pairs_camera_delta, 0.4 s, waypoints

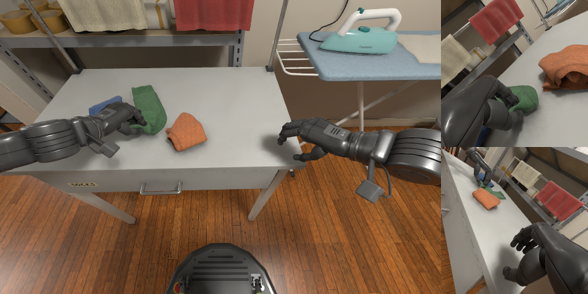R 183 4 455, -27 30 91, -66 -75 5, 40, tips 15 19 125, 21 74 125, 4 75 125, -13 75 122, -27 77 109. L -248 -61 537, 14 23 96, -33 93 -17, 4, tips 16 -37 124, 21 -56 127, 5 -56 126, -13 -54 123, -29 -56 110. Base. Head 0 46. Camera 1254, 0 -57 -82

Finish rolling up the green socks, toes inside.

R: position x=+0 y=+0 z=+0 thumb thumb_x=+0 thumb_y=+0 thumb_z=-1 index index_x=+0 index_y=+0 index_z=+0 middle middle_x=+0 middle_y=+0 middle_z=+0 ring ring_x=+0 ring_y=+1 ring_z=+0 little little_x=+0 little_y=+0 little_z=+0 | L: position x=-2 y=-2 z=-9 rotation rx=-5.6 ry=-1.8 rz=+1.2 grip=+40 thumb thumb_x=-1 thumb_y=+19 thumb_z=+0 index index_x=+0 index_y=-20 index_z=-2 middle middle_x=-1 middle_y=-21 middle_z=-2 ring ring_x=+1 ring_y=-22 ring_z=-1 little little_x=+1 little_y=-22 little_z=-1 | base forward=+0 left=+0 turn_left=+0.0
